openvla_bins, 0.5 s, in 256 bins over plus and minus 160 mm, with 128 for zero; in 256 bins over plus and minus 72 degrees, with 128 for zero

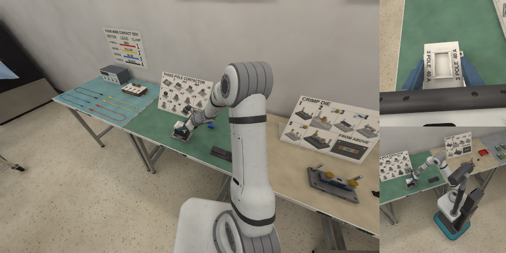R -54 -4 828, -67 23 70, 43 -65 62, 57. Base. Head 9 46. Camera 687, 0 -69 -72

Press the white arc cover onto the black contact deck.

128 130 129 128 128 128 161 128 128 128 128 128
